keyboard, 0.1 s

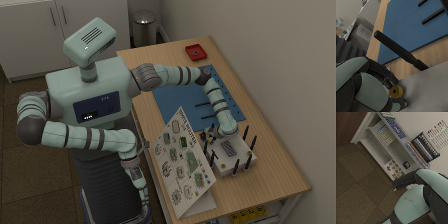R -71 1057 571, 0 100 0, 40 0 -92, 81, tips 13 -10 103, 18 89 104, 3 90 105. L 237 1341 1012, -4 100 -5, 79 0 -62, 27, tips 13 -20 105, 18 -59 106, 3 -59 105. Base. Camera 1405, 2 74 67, 100 -2 0

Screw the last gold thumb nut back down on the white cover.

L> z3
